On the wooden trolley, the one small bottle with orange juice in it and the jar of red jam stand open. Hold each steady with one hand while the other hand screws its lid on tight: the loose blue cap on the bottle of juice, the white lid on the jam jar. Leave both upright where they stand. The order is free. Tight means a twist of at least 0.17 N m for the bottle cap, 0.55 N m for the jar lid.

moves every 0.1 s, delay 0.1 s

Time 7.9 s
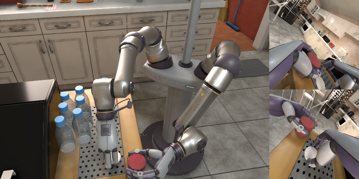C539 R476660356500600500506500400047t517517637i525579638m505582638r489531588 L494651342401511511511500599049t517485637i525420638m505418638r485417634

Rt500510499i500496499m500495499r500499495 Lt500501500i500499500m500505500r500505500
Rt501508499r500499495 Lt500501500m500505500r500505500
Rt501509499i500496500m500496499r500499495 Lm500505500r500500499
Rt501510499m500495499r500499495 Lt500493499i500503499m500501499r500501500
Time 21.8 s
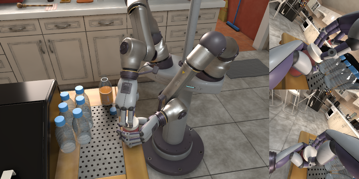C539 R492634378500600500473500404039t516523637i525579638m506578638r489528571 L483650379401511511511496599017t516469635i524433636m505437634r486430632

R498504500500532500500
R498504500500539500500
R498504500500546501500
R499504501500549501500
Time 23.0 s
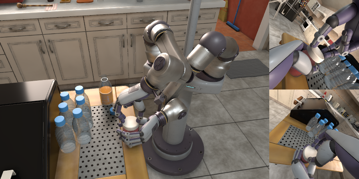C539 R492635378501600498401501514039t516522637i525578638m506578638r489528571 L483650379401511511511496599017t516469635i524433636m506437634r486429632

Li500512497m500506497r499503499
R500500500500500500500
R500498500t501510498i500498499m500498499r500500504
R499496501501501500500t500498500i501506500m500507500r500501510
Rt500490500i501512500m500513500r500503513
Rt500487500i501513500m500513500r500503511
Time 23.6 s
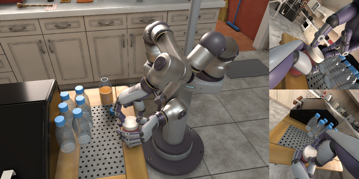C539 R492634378501600499401501515038t517524637i525578638m505579637r489528574 L483650379401511511511496599017t516469635i524433636m506437634r486429632

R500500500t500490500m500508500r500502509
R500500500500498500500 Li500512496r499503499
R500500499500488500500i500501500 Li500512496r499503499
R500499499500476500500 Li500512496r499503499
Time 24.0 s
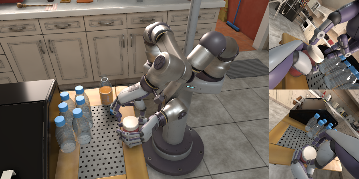C539 R492634378501600499401501514062t516512637i526591638m505591638r489531587 L483650379401511511511496599017t516469635i524433636m506437634r486429632

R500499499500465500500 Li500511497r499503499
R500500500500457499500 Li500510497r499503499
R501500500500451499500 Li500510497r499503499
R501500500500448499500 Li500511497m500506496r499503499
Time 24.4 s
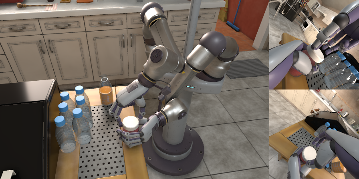C539 R492633378500600500406500466063t516511637i526591638m506591638r489531588 L483650379401511511511496599017t516469635i524434636m505437634r486429632

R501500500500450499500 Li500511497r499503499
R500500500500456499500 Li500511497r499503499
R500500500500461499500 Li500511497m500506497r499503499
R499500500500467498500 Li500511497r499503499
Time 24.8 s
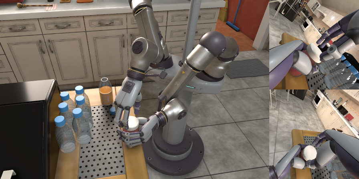C539 R492634378500600501453501412063t516511637i526591638m505591638r489531588 L483650379401511511511496599017t516469635i524433636m505437634r486429632

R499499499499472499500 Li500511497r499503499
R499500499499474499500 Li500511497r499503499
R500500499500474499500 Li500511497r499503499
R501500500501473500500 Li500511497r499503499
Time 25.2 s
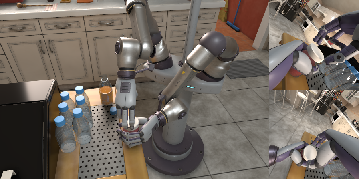C539 R492634378501600501496501400063t516511637i526591638m506591638r489531588 L483650379401511511511496599017t516468635i524433636m505437634r486429632

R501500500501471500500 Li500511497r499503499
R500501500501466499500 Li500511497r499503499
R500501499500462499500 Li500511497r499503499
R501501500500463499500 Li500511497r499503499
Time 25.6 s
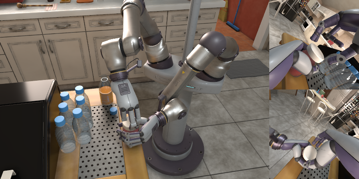C539 R492633378500600501539501408063t516511637i526591638m505591638r489531588 L483650379401511511511496599017t516469635i524433636m505437634r486429632

R501501500501467499500 Li500511497r499503499
R500501500501475499500 Li500511497r499503499
R499502500501483500500 Li500511497r499503499
R499501501501488500500 Li500511497r499503499
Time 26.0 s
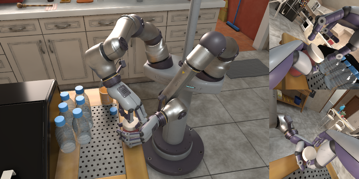C539 R493633377500600500577500437063t516512637i526591638m506591638r489531588 L483650379401511511511496599017t516469635i524433636m506437634r486429632

R500502502501493500500 Li500511497r499503499
Li500511497r499503499
Li500511497r499503499
R500501501501500500500 Li500511497r499503499
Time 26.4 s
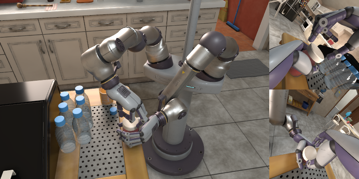C539 R493633378500600500584500446063t516512637i526591638m506591638r489531588 L483650379401511511511496599017t516468635i524433636m505437634r486429632

Li500511497r499503499
Li500511497r499503499
Rt500502500i500499500m500499500 Li500511497r499503499
R500502500t500506500i500495500m500495500 Lt501479495i500511497r499503499
R500504500 Li500511497r499503499
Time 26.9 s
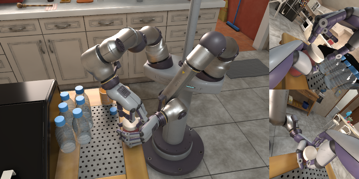C539 R493633378500600501584501446063t516512637i526591638m506591638r489531588 L483650379401511511511496599017t516468635i524433636m505437634r486429632

R500504500t500505500i500495500m500495500 Li500511497r499502499
Rt500504500i500495500m500495500 Li500511497r499502499
Rt500504500i500495500m500500501 Li500511497r499502499
Ri500495500m500501500 Li500511497r499502499
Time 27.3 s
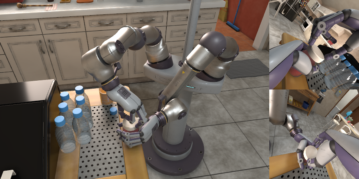C539 R493635378500600501584501446051t517518637i526585638m505586638r489531588 L483650379401511511511496599017t516469635i524433636m505437634r486429632

Rt500504500i500499500 Li500511497r499502499
Rt500504500i500501500 Li500511497r499502499
Rt500504500 Li500511497r499502499
Rt500505500 Li500511497r499502499
Li500511497r499502499
Rt500505500 Li500511497r499502499
Rt500505500 Li500511497r499502500
Rt500505500 Li500511497r499502500
Rt500505500 Li500511497r499502500
Rt500506500 Li500511497r499503499
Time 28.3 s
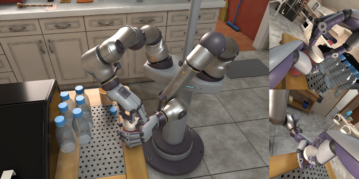C539 R493634378499600501584501446044t516525637i525584638m506587638r489531588 L483650379401511511511496599017t516469635i524433636m506437634r486428632

Li500511497r499503499
Rt500507499 Li500511497r499503499
Rt500507499 Li500511497r499503499
Rt500504499i500499500m500499500 Li500511497r499503499
R500503499500505499500t501516495i499493499m500492498r500499497 Li500511497r499503499
R501506499500511500500t503528490i499486497m500486496r500498495 Li500511497r499503499
R501508499500515500500t504537486i499482496m500483495 Lt502479494i500511497r499503499
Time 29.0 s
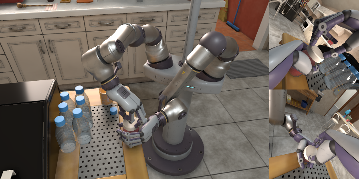C539 R492635378500600501581501442038t516528637i525582638m505585637r489530587 L483650379401511511511496599017t516468635i524433636m506437634r486429632

R502509499500516500500r500499495 Li500511497r499503499
R501509500500513500500r500499495 Li500511497r499503499
R501510500500509500500r500499495 Lt501480495i500512497r499503499
R501510499500505500500r500499495 Li500512497r499503499
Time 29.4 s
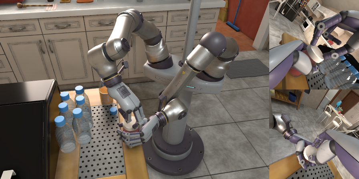C539 R492635378500600501568501426037t516528637i525580637m506584637r489529580 L483650379401511511511496599016t516468635i524433636m505437634r486429632

Rr500499495 Li500512497r499503499
Rr500499495 Li500512497r499503499
Rr500500495 Li500512497r499503499
R501510500500501499500 Li500512497r499503499
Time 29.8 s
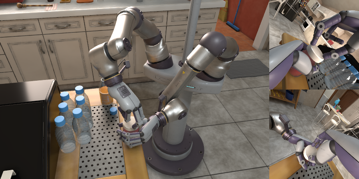C539 R493635378499600501565501424037t516528637i525580637m506584637r489527574 L483650379401511511511496599017t516468635i524433636m506437634r486429632

R501510500500509499500r500500497 Li500513496r499503499
R501511500501521500500 Li500513496r499503499
R501511500500527500500 Li500513496r499503499
R501511500500527500500 Li500512497r499503499
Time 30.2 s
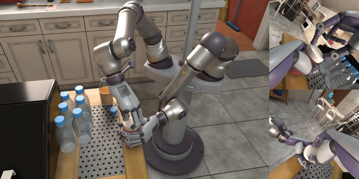C539 R493635378500600501549501413037t516528637i525580637m505584637r489527571 L483650379401511511511496599017t516468635i524433636m506437634r486429632

R500510501500524500500 L500503501i500512497r499503499
R500511501500520500500 Li500512497r499503499
R500511500500519500500 Li500512497r499503499
R500511500500519500500 Li500512496r499503499
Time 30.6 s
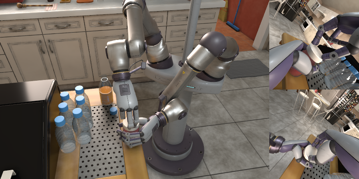C539 R493635378501600501517501401037t517529637i525580637m505584637r489527571 L483650379401511512511496599017t516468635i524433636m506437634r486429632

R500510501500519500500 Li500513496r499503499
R500510500500519500500 Li500512496r499503499
R500511500500520500500 Li500511497r499503499
R501511500500520500500 Li500511497r499503499
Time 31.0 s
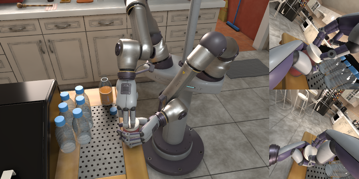C539 R493635379501600500488500401037t517529637i525581637m505584637r489527571 L483650379401511512511496599017t516468635i524433635m506437634r486429632

R501510500501523500500 Li500511497r499503499
R500510500501526500500 Li500512497r499503499
R500510499500532501500 Li500512497r499503499
R500510499500537501500 Li500512497r499503499
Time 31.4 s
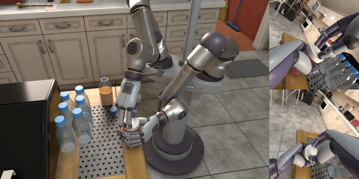C539 R493635379502600500454501411037t516529637i525581637m505585637r489527571 L483650379401511512511496599017t516468635i524433636m506437634r486429632

R500510499500534501500 Li500512497r499503499
R500510500500524501500 Li500512497r499503499
R499511501501519500500 Li500513496r499503499
R498511501501518500500 Li500513496r499503499
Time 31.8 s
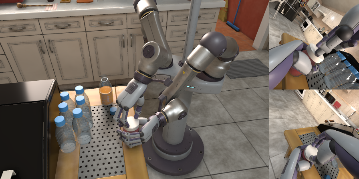C539 R494635378502600499421501438037t512530637i525581637m506586637r489527571 L483650379401511512511496599017t516468635i524432636m505437634r486429632

R498511501501518501500 Li500513496r499503499
R498511502501518501500 Lt502480495i500512497r499503499
R498511502501518500500 Li500512497r499503499
R498512502501519500500 Li500512497r499503499
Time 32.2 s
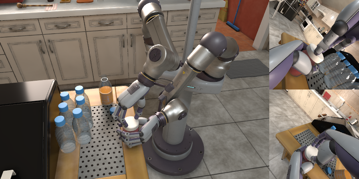C539 R494635377501600498409500458036t507530636i525581637m505586637r489527571 L483650379401511513512496599017t516468635i524433636m505437634r486429632

R498512503502516500500 Li500512497r499503499
R498512503502511499500 Li500512496r499503499
R498512504501509499500 Li500512496r499503499
R499512504501509499500 Li500512496r499503499
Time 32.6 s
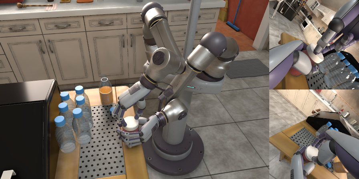C539 R494635377500600498404500474035t504531635i525581637m505585637r489527571 L483650379401511513513496599017t516468635i524433636m506437634r486429632

R499512504502509499500 Li500511497r499503499
R499513503502509499500 Li500511497r499503499
Li500511497r499503499
Lt503480495i500511497r499503499
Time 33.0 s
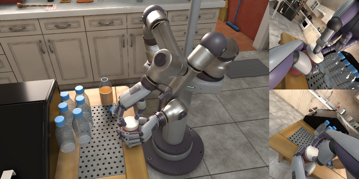C539 R494635377500600498402499481035t502531635i525581637m505585637r489527571 L483650379402511513513496599016t516468635i524433636m505437634r486429632

Li500511497r499503499
Li500511497r499503499
Rt516533489 Li500511497r499503499
R498509504t516527492i499488498m500486497r500500502 Li500511497r499503499
R498505505t513508498i500497499m500494499r500501509 Li500511497r499503499
R499500504t513489502i500505501m500501501r500501513 Li500511497r499503499
R499493503501504499500t512484502i501506501m500503501r500501512 Li500511497r499503499
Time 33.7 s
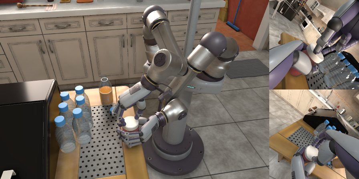C539 R494635378500600499402500482036t505530635i525583637m506584637r489528576 L483650379401511513513496599017t516468635i524433636m506437634r486429632

R500484501t511483501i501506500m500506501r500503510 Li500512497r499503499
R500477501t504490500i500504500m500503500 Li500511497r499503499
R501472506t502497500i500501500m500501500 L501503500i500512497r499503499
R502469512t500501500 Li500512497r499502499
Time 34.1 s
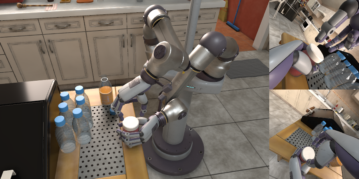C539 R494628379501600499401501485058t517514637i526588638m506588638r489530588 L483650379401511512511496599017t517468635i524433636m506437634r486429632

R504469519 L501500496i500512497r499502499
R505473526 L502495489i500512496r499502499
R505478529 L504492479i500512496r499502499
R506483528 L504493470i500512497r499502500
